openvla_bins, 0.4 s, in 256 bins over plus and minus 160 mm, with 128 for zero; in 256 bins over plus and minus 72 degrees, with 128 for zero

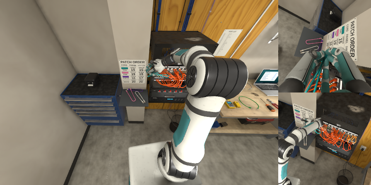R 78 -176 769, -65 23 72, 52 -57 64, 8, tips 0 -8 146, 16 -3 146, 8 12 146, -4 13 143, -10 -3 143. Base. Camera 1813, 0 -69 -73

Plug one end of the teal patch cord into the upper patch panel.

216 112 121 113 158 152 0 128 128 128 128 128 128 128 128 128 128 128 128 128 128 128 128 128 128
